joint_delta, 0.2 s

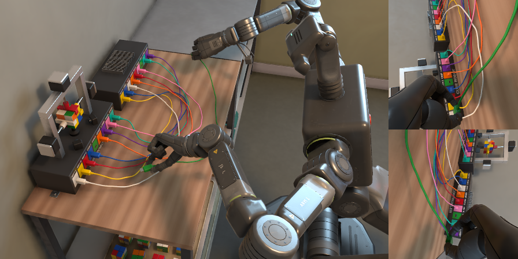R joints 143 74 -112 129 55 -56 -1, 564 -302 85, 61 -46 -64, 61 79 1, 5, tips 15 32 124, 16 61 125, 7 44 66, -10 41 59, -21 41 53. L joints 143 65 -113 131 51 -60 11, 564 253 84, 61 46 -65, -61 79 -1, 4, tips 15 -34 124, 15 -61 126, 7 -44 66, -10 -42 59, -21 -40 53. Torso joints 93. Base. Camera 285 922 930, 16 -69 -70, -97 -23 0

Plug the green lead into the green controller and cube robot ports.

R470440491382584634366495t500504499i500495499m500500500r500500500l500500499 L477438486386549641398496t501490497i502510497m500499498r499499498l500499499 B500500500
